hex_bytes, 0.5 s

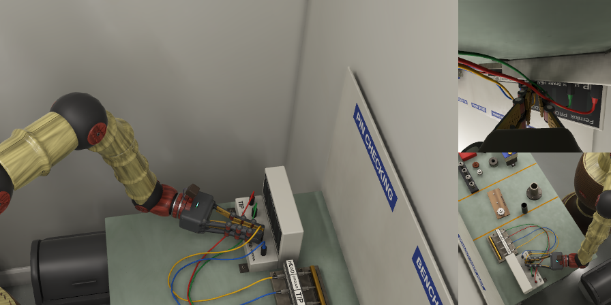R 96 1326 912, 95 9 -31, 30 2 95, 12. Camera 1400, 2 75 66, 100 -3 0

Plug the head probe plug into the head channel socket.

8E37FF8127F6852800FF4
